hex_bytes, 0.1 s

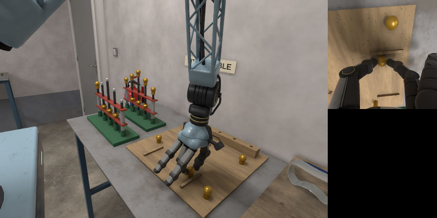R 115 416 511, -5 100 -2, -84 -5 -54, 24, tips 0 -26 176, 30 121 160, 0 21 178, -30 125 157. Camera 466, 1 36 93, 100 -4 0

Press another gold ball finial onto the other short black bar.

800800800800800800F648008977C28007D982480072178F8007E181F
